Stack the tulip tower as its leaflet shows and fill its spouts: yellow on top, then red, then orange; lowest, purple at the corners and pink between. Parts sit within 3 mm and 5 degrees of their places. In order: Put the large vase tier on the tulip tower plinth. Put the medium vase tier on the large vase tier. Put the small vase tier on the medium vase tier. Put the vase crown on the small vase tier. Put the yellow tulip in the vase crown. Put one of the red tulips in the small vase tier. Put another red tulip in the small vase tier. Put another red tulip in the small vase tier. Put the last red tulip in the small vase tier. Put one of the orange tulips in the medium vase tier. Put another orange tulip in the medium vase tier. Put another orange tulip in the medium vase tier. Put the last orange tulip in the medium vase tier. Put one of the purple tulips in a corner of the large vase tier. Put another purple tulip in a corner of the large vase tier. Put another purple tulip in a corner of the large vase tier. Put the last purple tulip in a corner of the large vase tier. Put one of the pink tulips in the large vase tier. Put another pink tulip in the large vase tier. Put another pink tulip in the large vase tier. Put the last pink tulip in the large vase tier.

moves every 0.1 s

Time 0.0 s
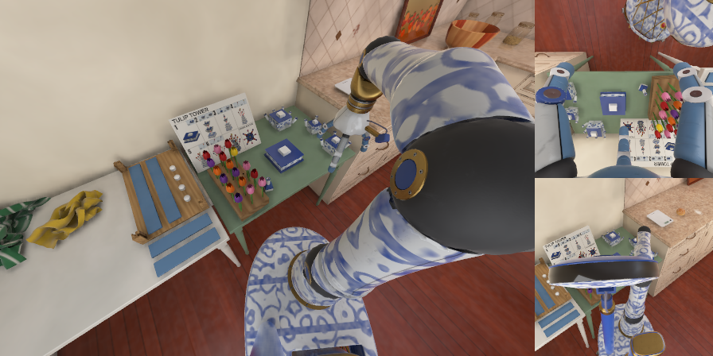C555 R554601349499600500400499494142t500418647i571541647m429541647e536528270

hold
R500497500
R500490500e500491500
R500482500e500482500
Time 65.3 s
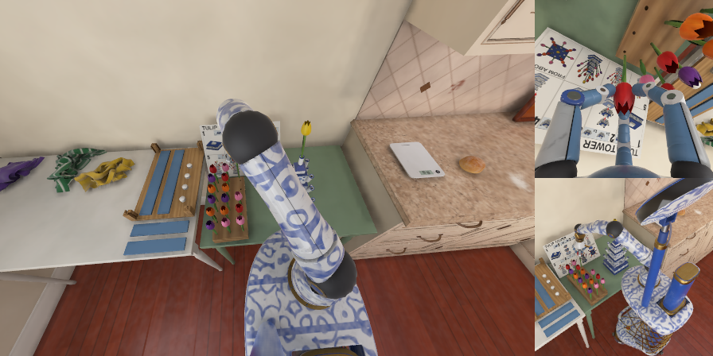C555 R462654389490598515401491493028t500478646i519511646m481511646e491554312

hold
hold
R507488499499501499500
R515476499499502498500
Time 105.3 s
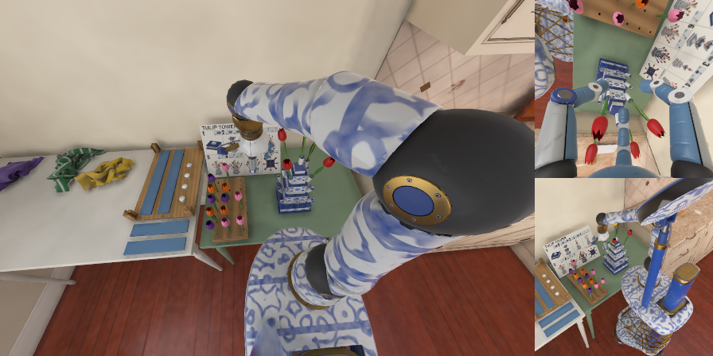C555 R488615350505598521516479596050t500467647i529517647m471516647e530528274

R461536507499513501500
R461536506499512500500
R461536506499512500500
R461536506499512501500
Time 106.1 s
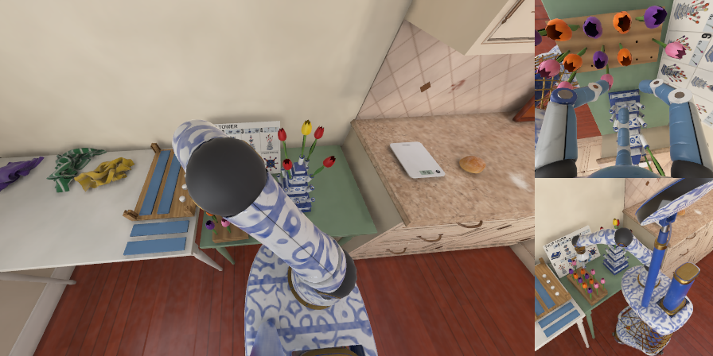C555 R455646355513598512550483585050t500467647i529517647m471516647e484547286

R477528505500507501500
R486520504500505501500
R494510502
hold
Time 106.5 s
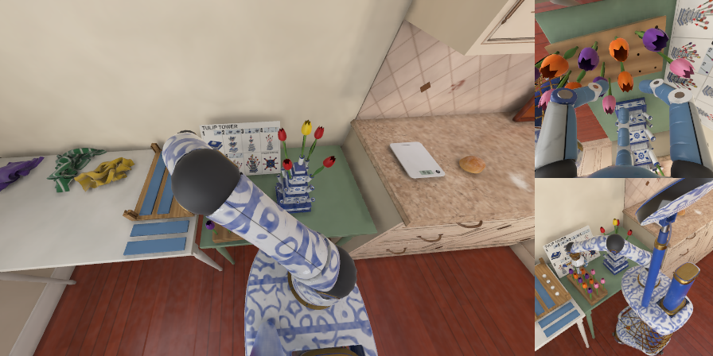C555 R448656356514599510557484581050t500467647i529517647m471516647e477554289

hold
hold
R504509502501500500500t500503500i497498500m503499500
R507520504t500503499i495497498m505497498
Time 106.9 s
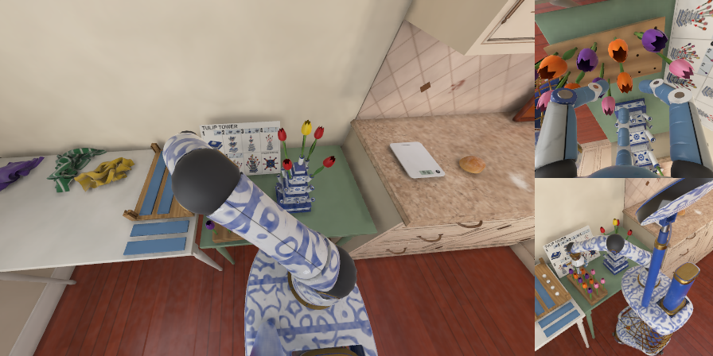C555 R448657357513598511557483581049t500468647i528516647m472516647e476554290

R507525505t500502500i498499500m502499500
R505525504t500503499i497498499m503498499
R504521503t500505499i494496498m506496498
R503517502t500500501i501500500m499500500
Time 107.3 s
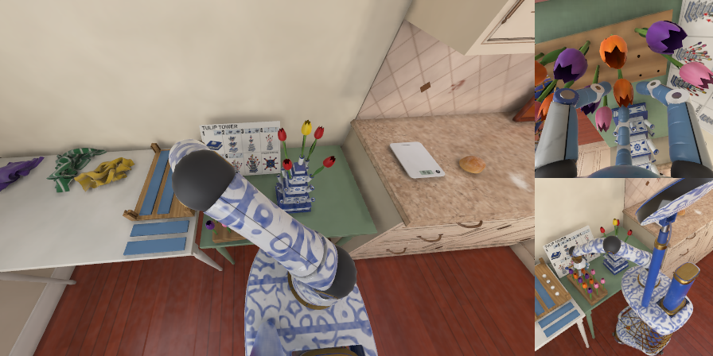C555 R451668359514598511557483581039t500472646i523513646m477513646e474559293

R502510501t500498501
hold
hold
hold
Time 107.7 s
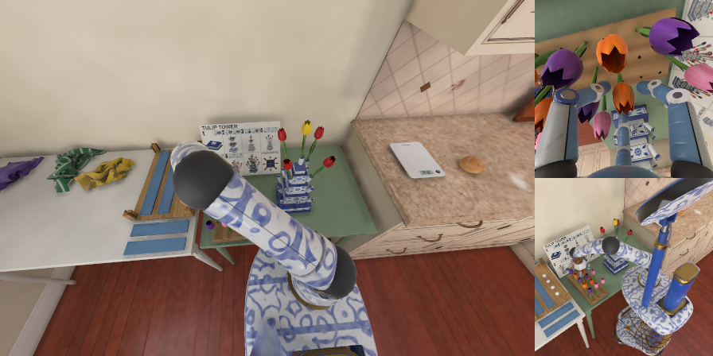C555 R451670359513598511557483581043t500470647i526515646m474515646e473560294

R500499500t500503500i498499501m502499501
R500498500t500509500i493496501m507497501
Rt500512500i490494500m510494500
R500498500t500512500i489494500m511494500
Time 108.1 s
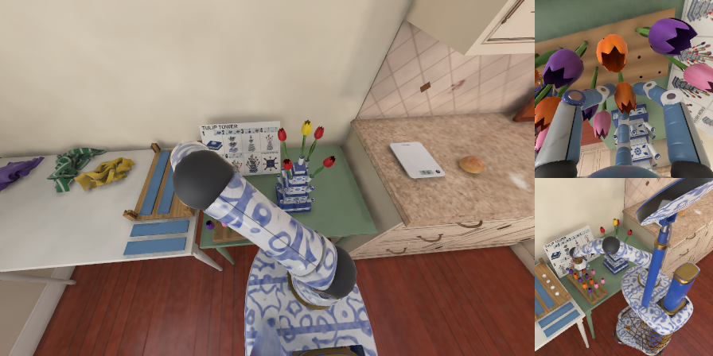C555 R451670359513598511557483581029t500479647i520511648m480512648e473560294

Rt500502499i496498498m504498498
R500498500t500504496i492495495m508495495
R500491500t500508495i487493493m512493493
R500482500i488494494m511494494
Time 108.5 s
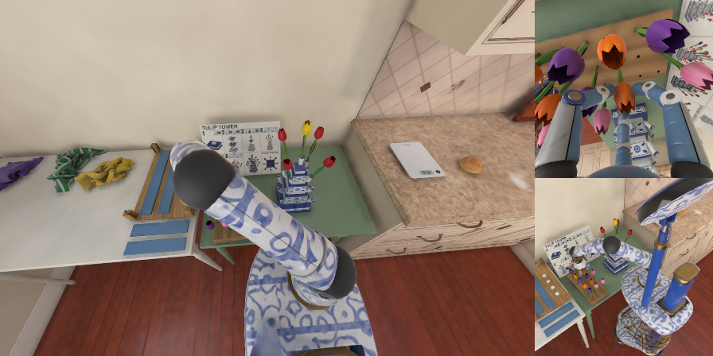C555 R451667359513598512557483581028t500479646i520510647m481511647e474559293

R501474500
R500469500
R500473500
R500481500
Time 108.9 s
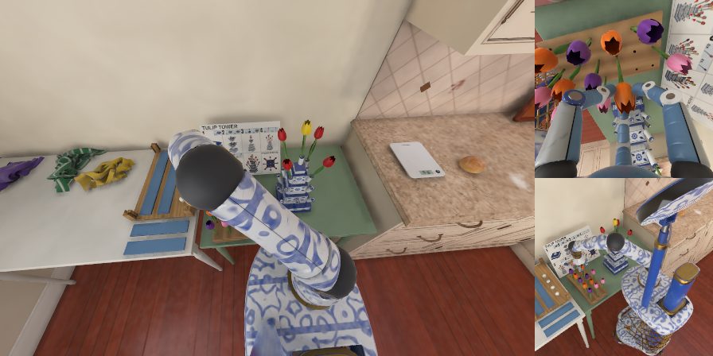C555 R451656359513598512557483581028t500479646i520510647m481511646e478553291

R500490500
hold
hold
hold
R507489505499498499500
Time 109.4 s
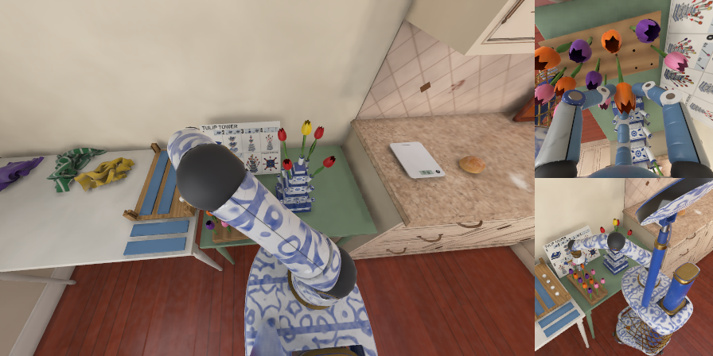C555 R451654359513598511557483581028t500479646i520510647m481511646e479552290

R514478510497496498500
R524472517495494497500
R532471523494492495500
R537471526494492495500
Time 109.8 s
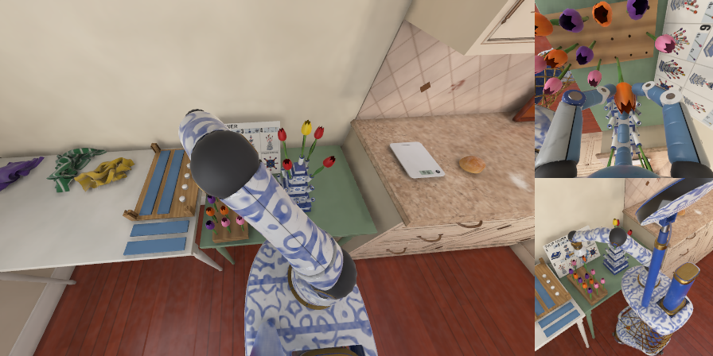C555 R461643365517598507548486586028t500479646i520510647m481511646e484549294

R538471527494492495500
R538471526494492495500
R537471526494492495500
R537471526494492495500
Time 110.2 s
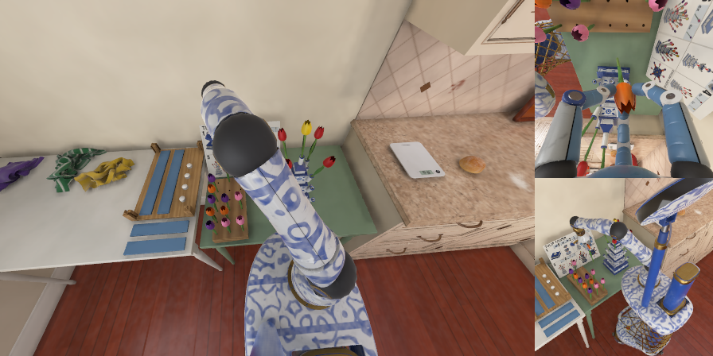C555 R477630376523597500537491593028t500479646i520510647m481511646e491549303

R537471527494492495500
R537471527493492495500
R537472526493492495500
R534478522494492495500
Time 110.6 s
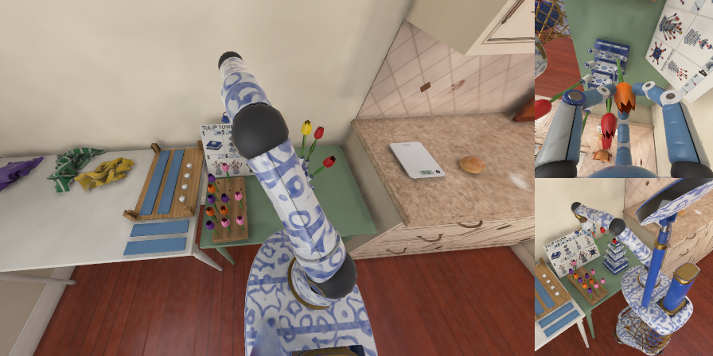C555 R493618388529595494524499597027t500479646i520510647m481511646e496552313

R529486517495493496500
R520496510497495497500i488495495m510496496e502507510
R511506503
R505509499
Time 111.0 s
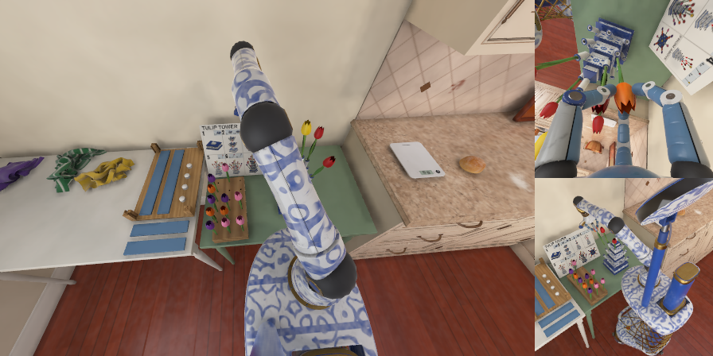C555 R503615392534594491517503598028t500479646i520511647m481511646e498555318

R504508498
R503508498
R502507497
R501504498
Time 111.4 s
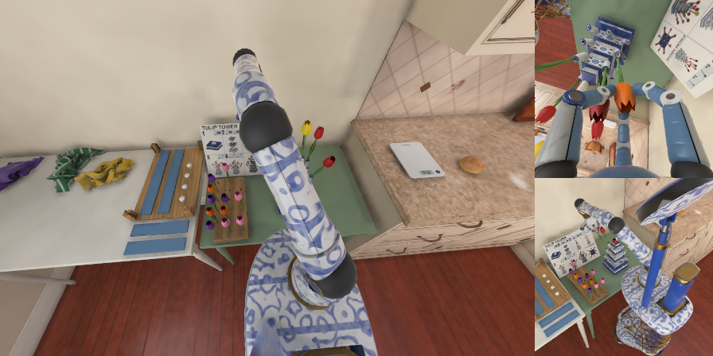C555 R504619391534594492517503598027t500479646i520511647m481511646e498554317

hold
hold
hold
R498504499
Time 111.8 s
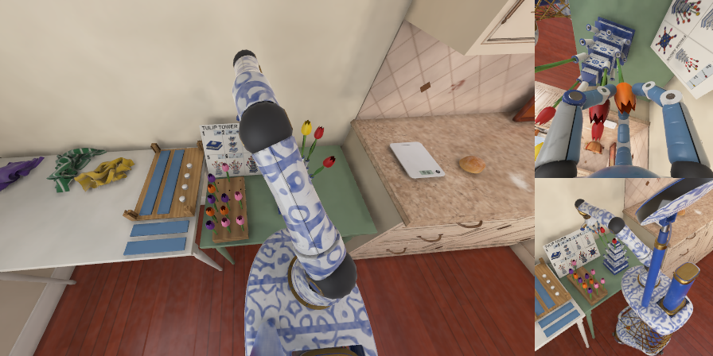C555 R504619391534594492517503598027t500479646i520511647m481511646e498554317

R497509498
R499509498
R503507499
R505507500
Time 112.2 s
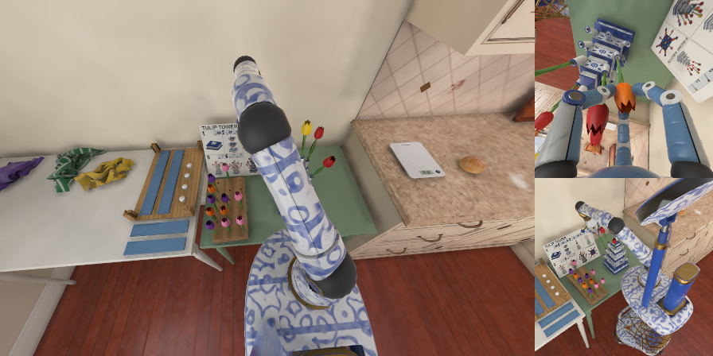C555 R504623390534594492517503598027t500479646i520511647m481511646e497554316

R505509499
R503512499499500500500
R501515498498500499500
R500519498498500498500
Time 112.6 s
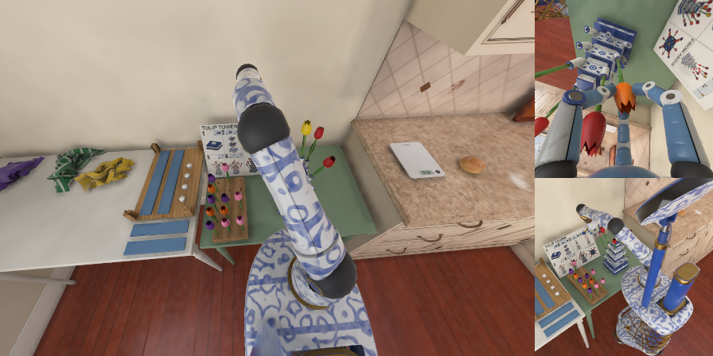C555 R505629390535593490518504598027t500479646i520511647m480511646e497555317

R501520498498500497500
R502517498498500498500
R502512499499500499500
R501506499
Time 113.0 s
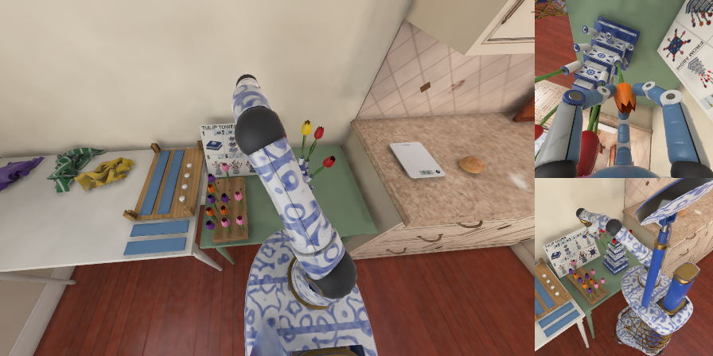C555 R506635389537592488518506598027t500480646i519511647m480511646e495558319

hold
R501502499
hold
Rt500505498i491496496m508497497
Rt500502499i497498499m503499499
R501501500t500499500i501500500m499500500
Rt500498500i501500500m499500500
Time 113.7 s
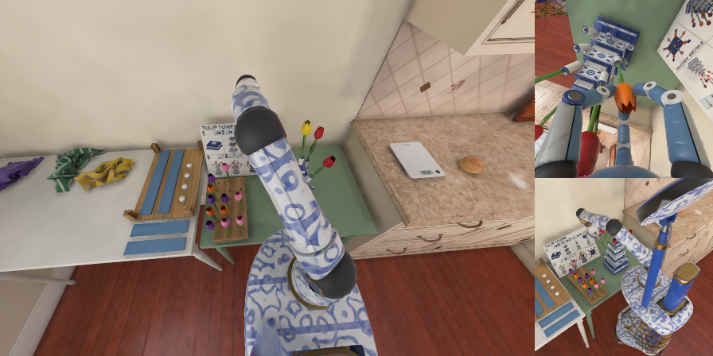C555 R506635389537592488518506598030t500479646i521512647m479512646e495558319

R500500500t500498500i501501500m499501500
Rt500497500i502501500m498501500
R499497500t500494500i505503500m495503500
R497489501t500490501i507504500m492505500
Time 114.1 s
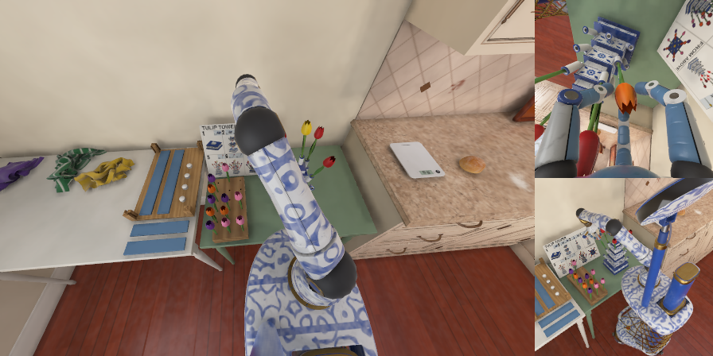C555 R506634389537592488518506598039t500474646i524514647m476514646e495558319

R494482502m494503500
R490479501m497502500
R485480498t500498500
R475487486500501501500
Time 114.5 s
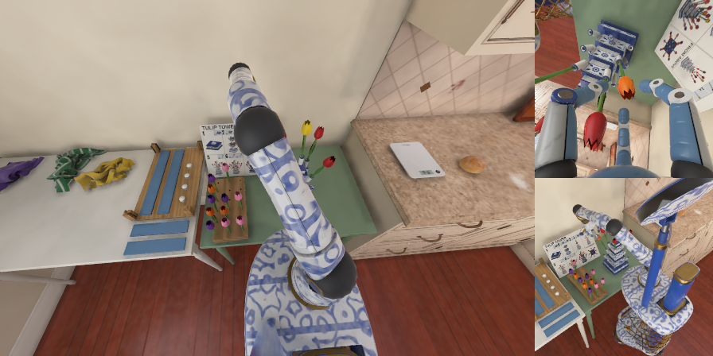C555 R500626389537592488518506598050t500467647i529516647m471517646e495557318

R466496474501502502500
R463503466501502502500
R463509464501502502500e488490473
R466513463501503503500e489490473
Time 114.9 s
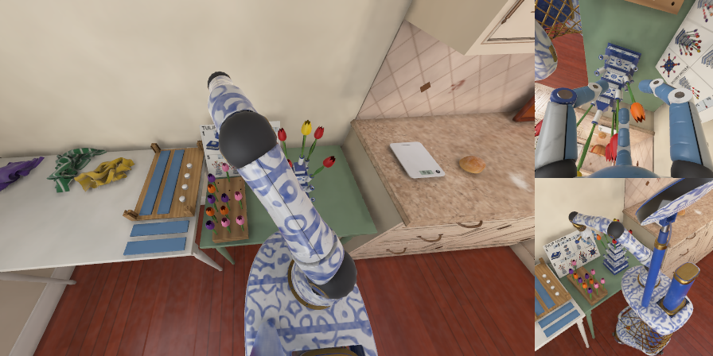C555 R484628374534593489521504598050t500467647i529516647m471517646e490552308

R468516462502503504500
R471520461502503504500
R473522461502504504500
R473523461501504505500
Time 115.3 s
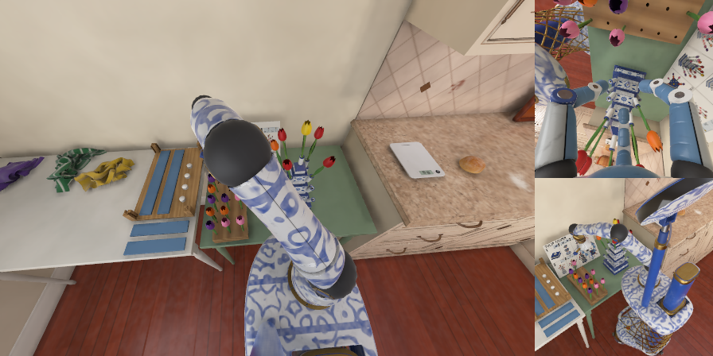C555 R471638358528596491526502597050t500467647i529516647m471517646e488548297

R473523462502504505500
R472521462502504505500
R471520461502504505500
R472520463502504505500
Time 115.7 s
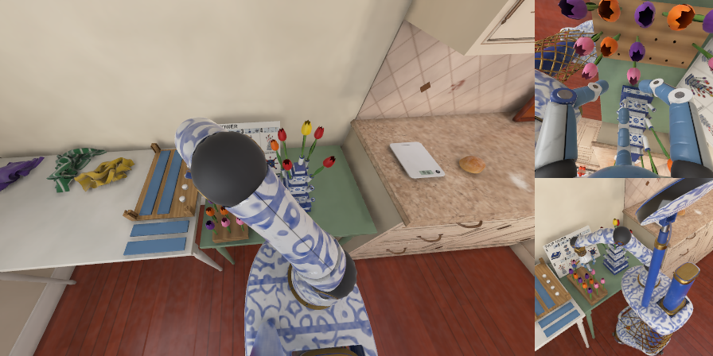C555 R459647341521597492531501595050t500467647i529516647m471517646e486546289

R474520467502504505500
R481519476502503504500
R490517485
R497510494
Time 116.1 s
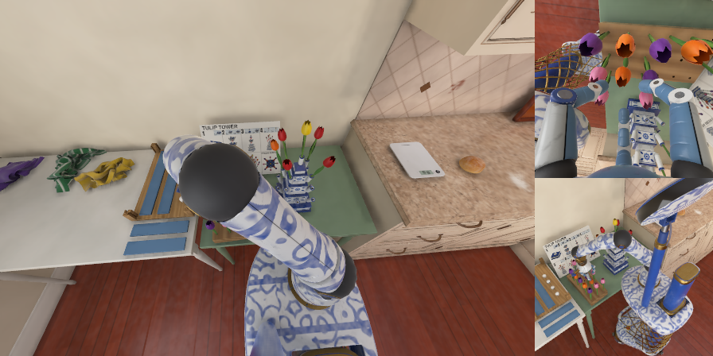C555 R452655332517598494535500594050t500467647i529516647m471517646e484546284

R500504498
hold
hold
R501510500t500503500i497499500m502499500
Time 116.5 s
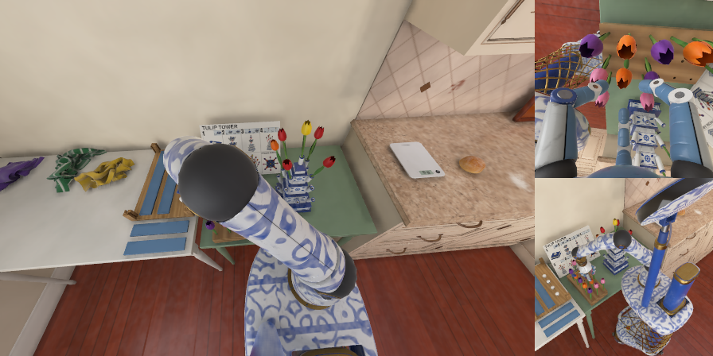C555 R452656332517598494535500594050t500467647i529516647m471517646e483547284

R502521499500500501500t500503499i496498499m503498499
R502526498t500506498i492496497m507496498
R503525498t500501500i499499500m500499500e489510503
R503522498t500502500i497498500m503498500e490509502
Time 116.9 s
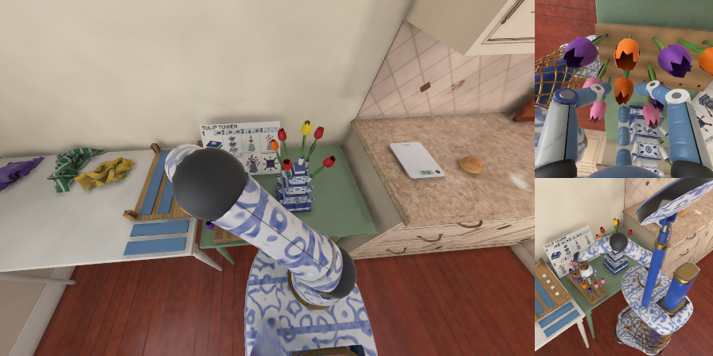C555 R453667331516598494535500594041t500471646i524514646m475514646e479550286

R503517499t500499501i503501501m498501501e493507503
R502509500m499501501e497504502
R501503500
hold
hold
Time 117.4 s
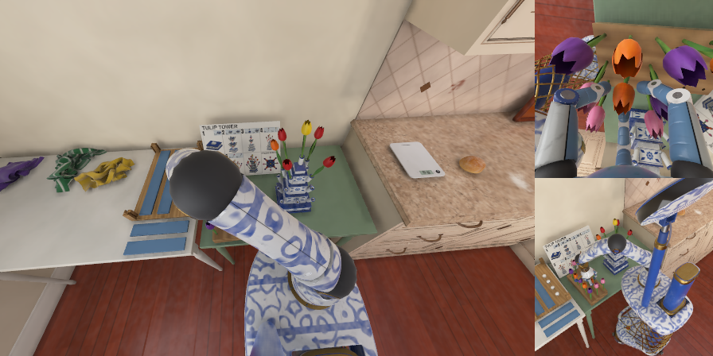C555 R453670331516599494535500594043t500471646i526515646m474515647e478552287

Rt500505500i496498500m505497500
R500499500t500511500i491495500m510494500
R500498500t500512500i490495500m511494500
Rt500510500i490495500m510495500
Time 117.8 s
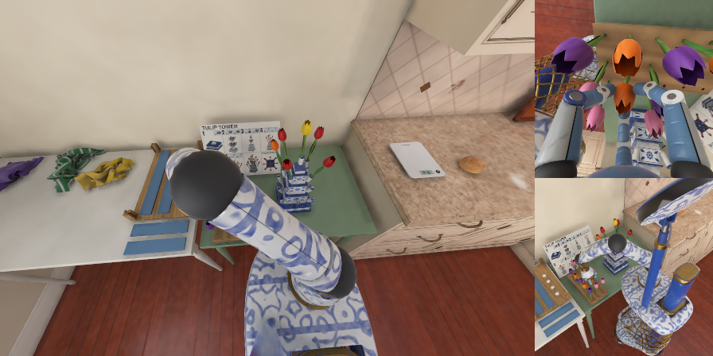C555 R453670331516599494535500594029t500479647i521512647m480512648e478552287

R500498500t500501498i497498498m504498497
R500497500t500504496i493495495m508495494
R501491500t500508495i489493493m512493492
R501483500i489494495m511494495
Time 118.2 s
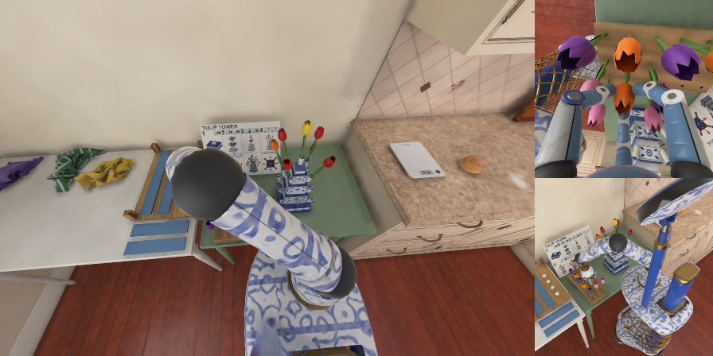C555 R453667331516599494535500594028t500478646i520511646m481511646e479551286

R500474500t500508497
R500469500
R501473500
R501481500
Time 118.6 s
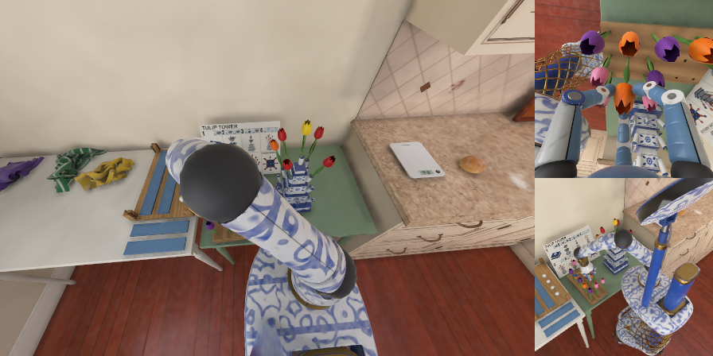C555 R453656331515599494535500594028t500479646i520511646m481511646e484546283

R500490500
hold
hold
hold
hold
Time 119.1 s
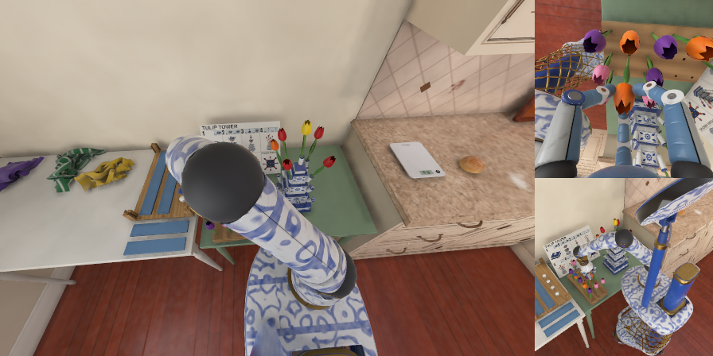C555 R453654331516599494535500594028t500479646i520511646m481511646e485545283

R506489500500501500500
R513478501
R522468501502502499500
R529463501503504498500
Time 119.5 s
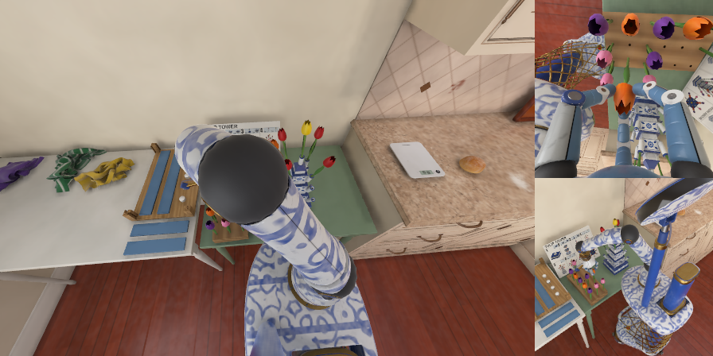C555 R460644331516599496537498593028t500479646i520511646m481511646e492540281

R535463500505506497500
R539466500506507497500
R542468500507509496500
R543470501508510496500
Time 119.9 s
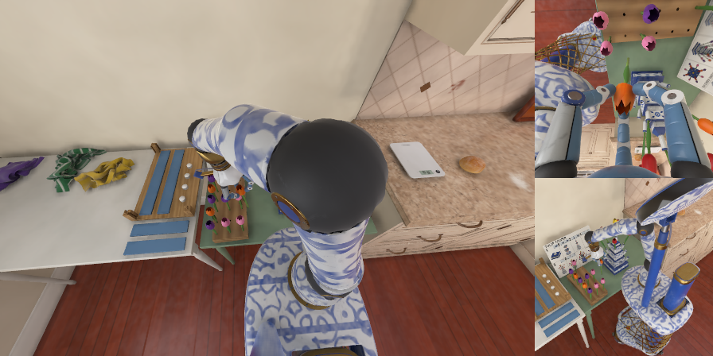C555 R477629332519598503547488587028t500479646i520511646m481511646e510532276

R544472501508510495500
R544473502508510495500
R543474504509511495500
R541477507510512495500
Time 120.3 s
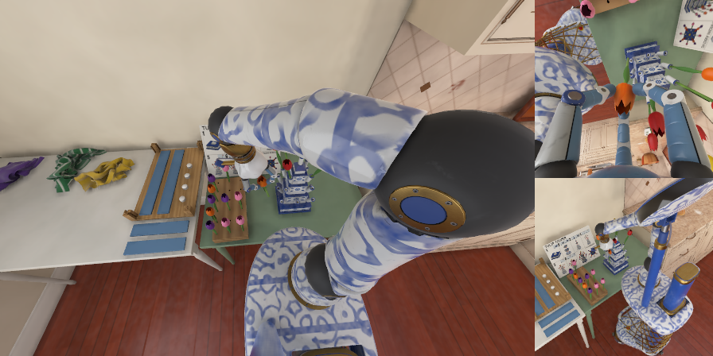C555 R496618333526596511559475577028t500479646i520511646m481511646e533528273

R534484509509511495500
R526492509507509495500e516501501
R516500508504506496500
R508506506
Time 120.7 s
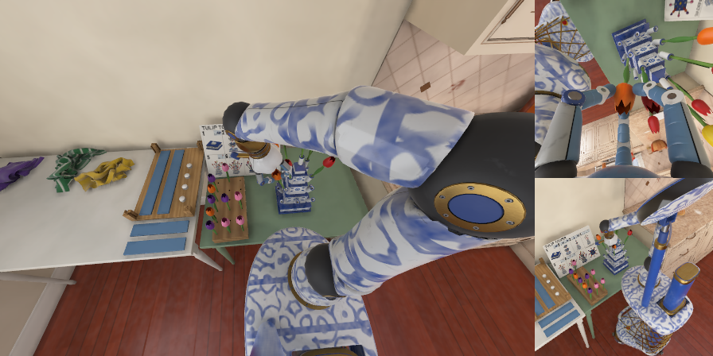C555 R506615336532593516566466567028t500479646i520511646m481511646e541529273

R504508504
R503508502501500500500
R502508502
R502507502
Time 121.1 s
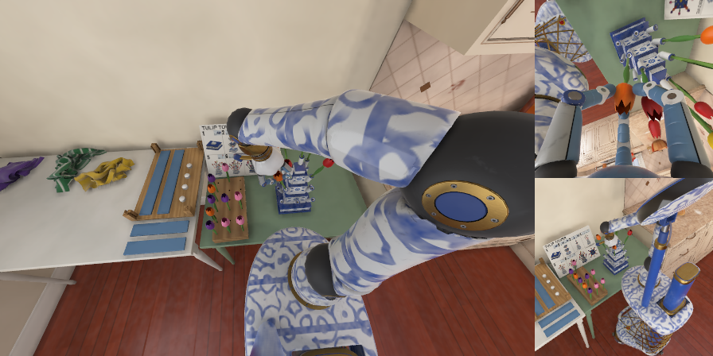C555 R507619338532593517566465567028t500479646i520511646m481511646e539528273

hold
hold
hold
R500506503
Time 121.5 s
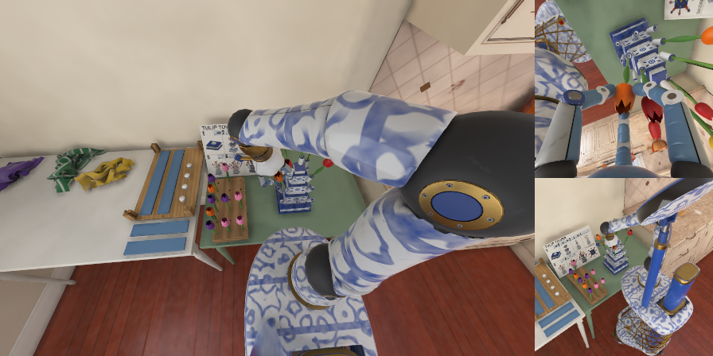C555 R507620338532593517566465567028t500479646i520511646m481511646e539528273

R500511507
R501510506
R503507503
R505507501
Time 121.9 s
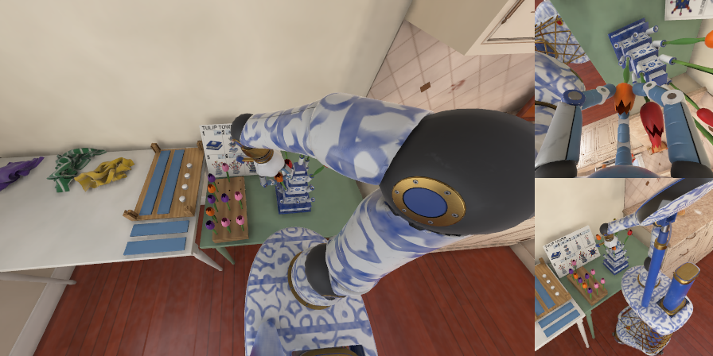C555 R508624340532593517566465567028t500479646i520511646m481511646e534528274

R505509501
R503512501
R500515502501500499500
R500519502503500498500
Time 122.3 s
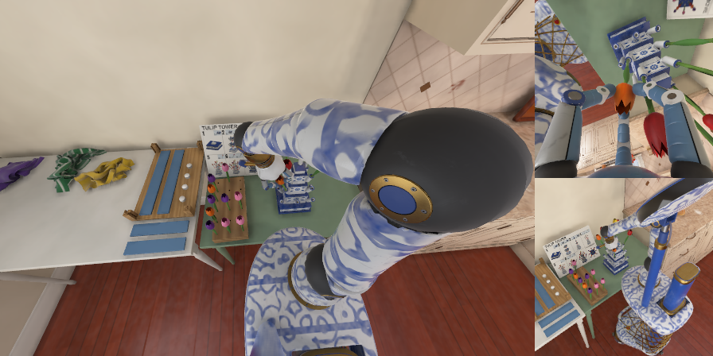C555 R509630341534593518565464566028t500479646i520511646m481511646e530528274

R501520502503500498500
R502517501502500498500
R502511502
R501506501
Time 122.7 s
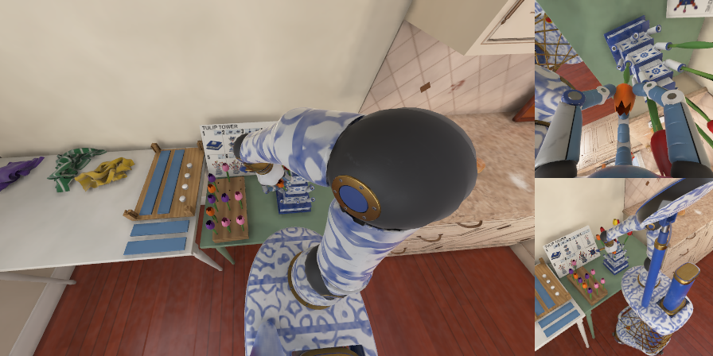C555 R510636342536591520564460565028t500479646i520511646m481511646e524529276

hold
hold
Rt500505498i492495497m508496497
R502503501t500502499i497498499m503499499
Rt500499500i501500500m499500500
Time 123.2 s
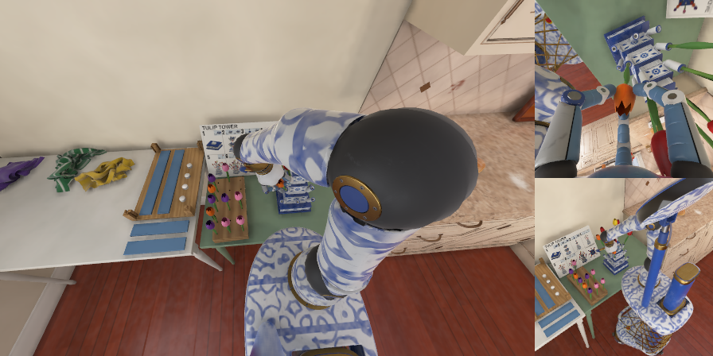C555 R509636342536591520564460565029t500479646i520512646m480511646e524529275

R501502501t500499500i501500500m499500500
Rt500498500i502501500m499501500
R500498499t500497500i502501500m499501500
R498490497t500494500i505503500m495503500
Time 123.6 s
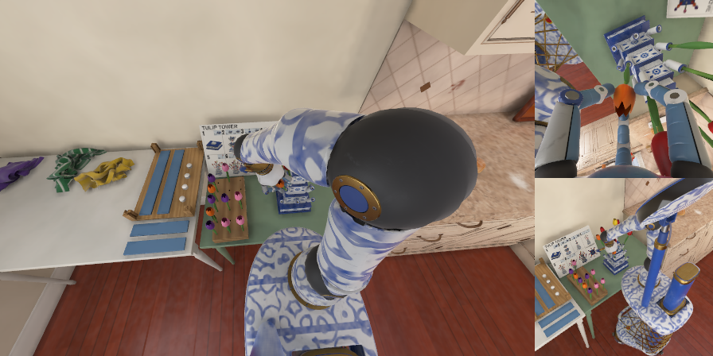C555 R510635341536591520565460565034t500476646i523513646m478512646e524529275

R494482496t500491500i507504500m493505500
R491480495i505503500
R486481495t500495500
R473486496500500500500t500498501
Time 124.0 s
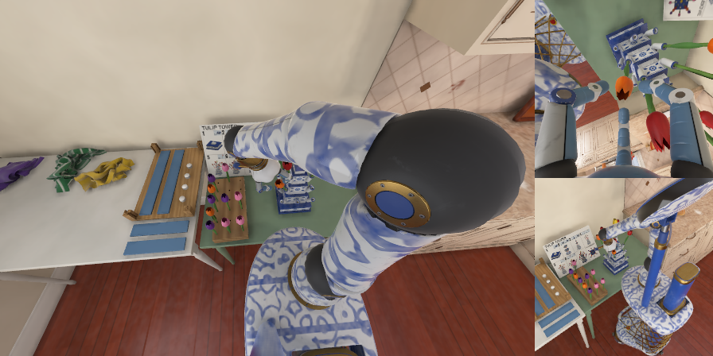C555 R504627339535591520565461565050t500467646i528516646m472517646e529528274

R459491498501499500500i501501501
R451495499501499501500
R449499499501498502500
R449504502502496503500e462508497
